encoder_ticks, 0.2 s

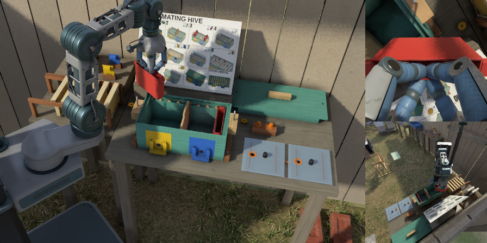R joints 13 -22 1 97 -1 82 -38, 546 16 265, 0 0 -100, 67 75 0, 2, tips 0 -11 156, 11 0 156, 0 10 157, -11 0 156. Torso joints 575. Base. Camera -160 -1023 1223, 45 54 -70, 78 -62 2
2196,1798,2055,3152,2038,2982,1612,2,0,-11,156,11,0,156,0,10,157,-11,0,156,575,0,0,2048

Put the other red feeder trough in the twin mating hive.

2198,1817,2037,3169,2053,2987,1680,0,-1,10,143,-25,-1,126,-2,-29,123,26,-1,126,575,0,0,2048
